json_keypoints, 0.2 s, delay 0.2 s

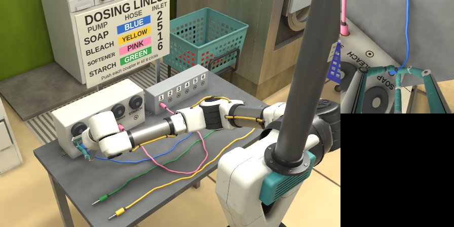R 675 171 52, 60 6 -80, -26 96 -13, 7, tips 0 -14 198, 2 6 196, -6 7 199. Base. Camera -304 490 1024, 63 -46 -63, -59 -81 0
{"arm": {"points": [603.7, 163.9, 147.6, 679.0, 157.8, 53.4, 671.9, 183.8, 50.0], "thumb": [0.0, -14.2, 198.2], "index": [1.5, 6.3, 196.0], "middle": [-5.9, 7.0, 198.5]}, "base": [0.0, 0.0, 0.000]}

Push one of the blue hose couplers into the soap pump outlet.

{"arm": {"points": [599.0, 163.5, 147.0, 676.6, 150.8, 54.0, 665.7, 190.5, 48.7], "thumb": [0.0, 8.6, 189.7], "index": [-17.6, -10.4, 185.5], "middle": [18.5, -10.7, 184.7]}, "base": [0.2, 0.0, 0.000]}
